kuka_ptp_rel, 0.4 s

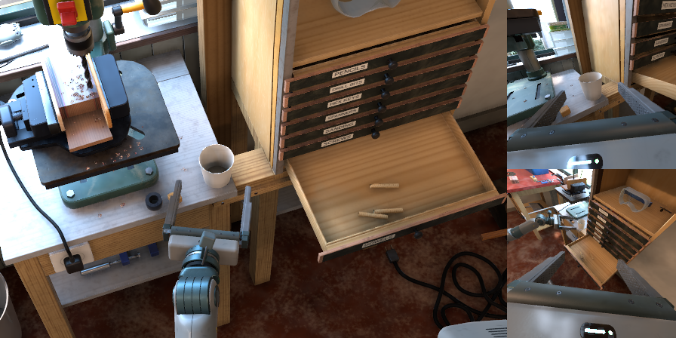R joints 3 75 40 132 -72 81 1, 446 -379 398, 57 52 -64, 68 -73 1, 128. L joints 12 12 -15 104 -154 35 -10, 726 116 61, 88 -42 -21, -43 -91 0, 128. Torso joints 690. Camera -92 366 1519, 49 -20 -85, -34 -94 2

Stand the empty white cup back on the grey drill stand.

R: PTP_REL {A1 -0.02, A2 0.01, A3 -0.07, A4 -0.08, A5 -0.02, A6 -0.04, A7 -0.08}
L: PTP_REL {A1 -1.43, A2 0.56, A3 0.60, A4 2.08, A5 0.11, A6 0.63, A7 0.18}
